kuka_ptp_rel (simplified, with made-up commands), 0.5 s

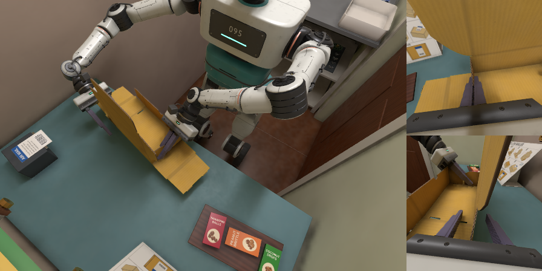R joints 59 54 -66 66 -46 70 -88, 554 -237 78, 14 84 -53, 99 -16 0, 70. L joints 104 4 -126 105 -141 63 117, 550 -27 75, 74 -13 -66, -17 -99 0, 2. Torso joints 335. Base. Camera 733 247 794, -42 -23 -88, -57 82 6

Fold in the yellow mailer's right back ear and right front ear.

R: PTP_REL {A1 -1.41, A2 1.29, A3 0.77, A4 4.11, A5 1.41, A6 -0.52, A7 0.22}
R: GRIP(127.5)
L: PTP_REL {A1 0.66, A2 4.25, A3 -0.91, A4 5.21, A5 -2.03, A6 1.98, A7 1.50}
L: GRIP(0.0)
